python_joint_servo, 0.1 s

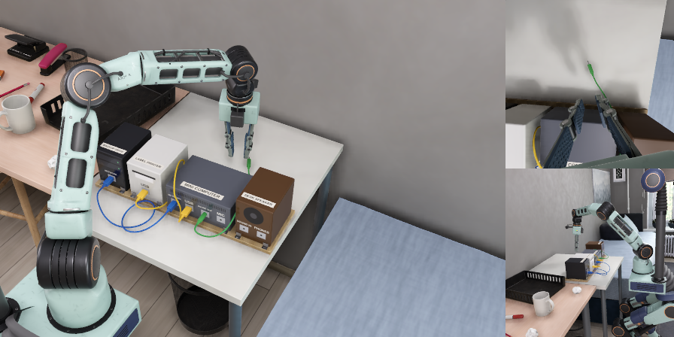R joints 151 -38 113 85 41 78 -61, 560 -107 873, 10 5 -99, 36 -93 -1, 28. Torso joints 131. Base. Camera -449 -637 1815, 67 32 -66, 46 -89 4
arm.servo_j([2.627, -0.667, 1.964, 1.478, 0.720, 1.357, -1.070])
arm.gripper.move(0.028)
torso.move(0.131)
base.move(0.000, 0.000, 0.000)

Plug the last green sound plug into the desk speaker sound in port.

arm.servo_j([2.714, -0.767, 2.044, 1.390, 0.790, 1.328, -1.117])
